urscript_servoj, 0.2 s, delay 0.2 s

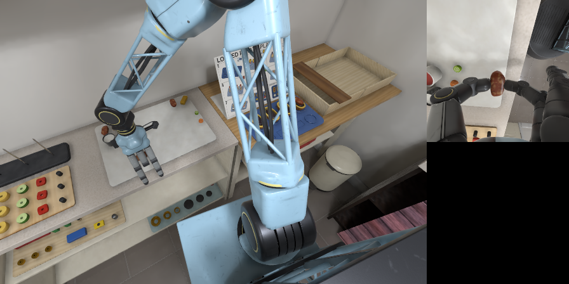R joints 4 29 48 124 -34 41 -125, 485 302 82, 1 0 -100, -98 -20 -1, 23, tips 0 -26 158, 30 105 171, 0 21 160, -30 105 171. Torso joints 481. Camera 8 177 762, 54 -20 -82, -35 -94 0
servoj([0.0775, 0.5071, 0.8373, 2.1607, -0.5944, 0.7102, -2.1833])
rq_move(216)
set_thumb([0.000, -0.026, 0.158])
set_index([0.030, 0.105, 0.171])
set_middle([0.000, 0.021, 0.160])
set_ring([-0.030, 0.105, 0.171])
set_torso([0.481])

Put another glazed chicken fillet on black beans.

servoj([0.2997, 0.4279, 0.8274, 2.2490, -0.4911, 0.6735, -2.2191])
rq_move(242)
set_thumb([0.000, -0.022, 0.156])
set_index([0.030, 0.100, 0.174])
set_middle([0.000, 0.015, 0.158])
set_ring([-0.030, 0.100, 0.174])
